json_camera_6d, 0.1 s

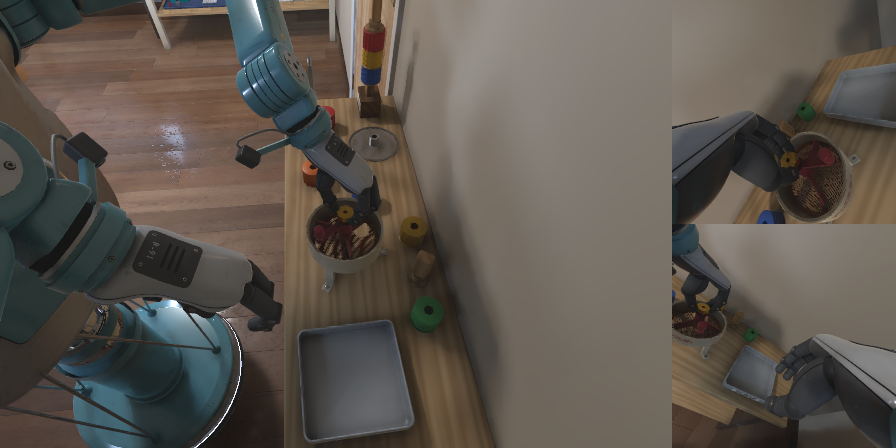R -106 89 359, 1 58 81, 99 8 -7, 36, tips 15 22 124, 24 72 126, 6 72 125. L 15 -20 565, 0 58 81, -93 -29 20, 18, tips 13 -30 124, 24 -63 125, 6 -63 125. Base. Camera 586, -1 -58 -81
{"right": {"position": [-0.106, 0.089, 0.359], "rotation": [0.110, -0.810, 0.577, 0.994, 0.084, -0.071], "gripper": 0.036, "thumb": [0.015, 0.022, 0.124], "index": [0.024, 0.072, 0.126], "middle": [0.006, 0.072, 0.125]}, "left": {"position": [0.015, -0.020, 0.565], "rotation": [-0.355, 0.761, -0.543, -0.935, -0.291, 0.203], "gripper": 0.018, "thumb": [0.013, -0.030, 0.124], "index": [0.024, -0.063, 0.125], "middle": [0.006, -0.063, 0.125]}, "base": [0.000, 0.000, 0.000]}

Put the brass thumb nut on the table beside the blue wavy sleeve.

{"right": {"position": [-0.106, 0.089, 0.359], "rotation": [0.109, -0.810, 0.576, 0.994, 0.084, -0.071], "gripper": 0.037, "thumb": [0.015, 0.021, 0.125], "index": [0.023, 0.072, 0.126], "middle": [0.006, 0.073, 0.125]}, "left": {"position": [0.016, -0.019, 0.564], "rotation": [0.134, 0.804, -0.579, -0.991, 0.107, -0.081], "gripper": 0.003, "thumb": [0.018, -0.053, 0.115], "index": [0.022, -0.050, 0.121], "middle": [0.005, -0.053, 0.120]}, "base": [0.000, 0.000, 0.000]}
